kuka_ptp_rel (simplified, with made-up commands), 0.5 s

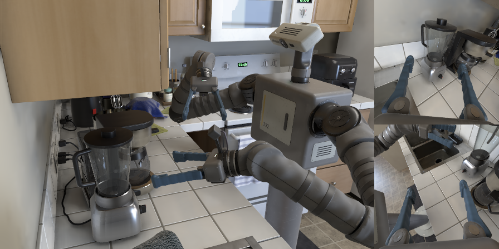R joints 58 35 -17 144 -129 118 -16, 363 -67 1192, 31 72 -62, 92 -39 0, 124. L joints 44 62 -34 126 -126 46 2, 583 172 1154, 72 -64 -27, -67 -74 0, 124. Camera 811 843 1559, -36 -86 -37, -92 38 1

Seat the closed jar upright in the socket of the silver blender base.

END
